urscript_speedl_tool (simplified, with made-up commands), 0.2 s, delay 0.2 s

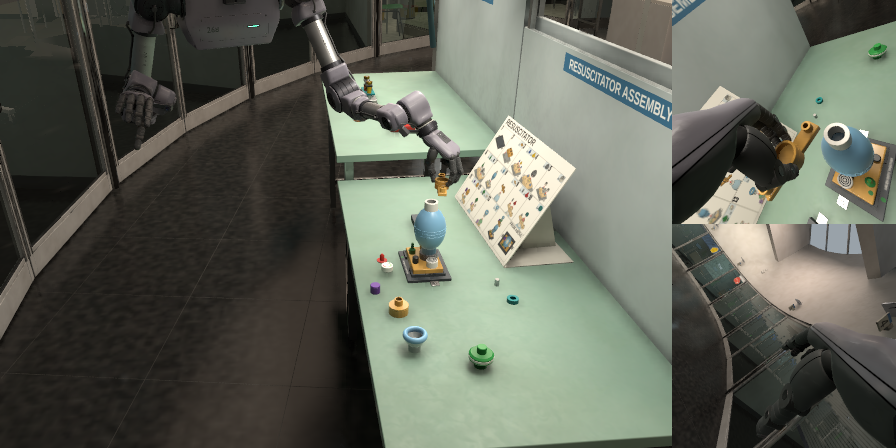R -475 444 1368, -1 65 -76, 39 -69 -61, 96, tips 15 -12 123, 26 105 124, 5 106 125, -16 106 122, -40 102 103. L 287 669 1581, 0 100 0, -85 0 53, 31, tips 15 -23 124, 22 -68 125, 5 -70 125, -12 -43 56, -28 -41 51. Base. Camera 916, -1 45 89, 100 2 0

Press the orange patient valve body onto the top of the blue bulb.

right: speedl(in_tool([0.000, 0.000, 0.000, 0.00, 0.00, 0.00]), a=5)
right: rq_move(0)
right: set_thumb([0.000, 0.000, 0.000])
right: set_index([0.000, 0.000, 0.000])
right: set_middle([0.000, 0.000, 0.000])
right: set_ring([0.000, 0.000, 0.000])
right: set_little([0.000, 0.000, 0.000])
left: speedl(in_tool([0.129, 0.012, -0.020, 0.00, 0.02, -0.29]), a=5)
left: rq_move(211)
left: set_thumb([0.000, 0.000, 0.000])
left: set_index([0.000, 0.000, 0.000])
left: set_middle([0.000, 0.000, 0.000])
left: set_ring([0.000, 0.000, 0.000])
left: set_little([0.000, 0.000, 0.000])
set_base([0.000, 0.000, 0.00])
